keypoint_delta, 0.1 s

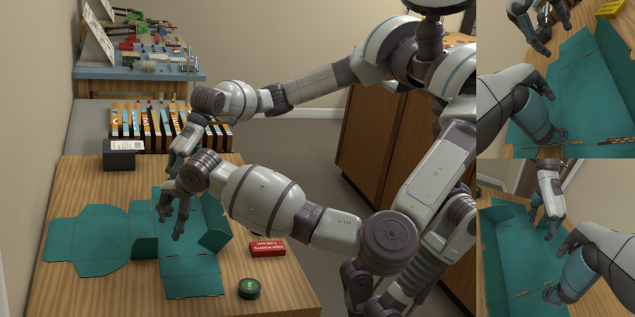R -105 692 1282, -8 99 -7, -51 -10 -85, 47, tips 21 12 153, 21 104 155, 8 54 92. L -117 742 1109, -17 98 -9, 52 1 -85, 43, tips 21 -14 153, 21 -101 154, 8 -54 93. Base. Camera 1610, 4 43 90, 100 -9 0

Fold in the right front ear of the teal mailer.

R508495516501500488489498508t500500500i500500500m500500499 L508511504480497503499498503t500500500i500499500m500500500 B500500500
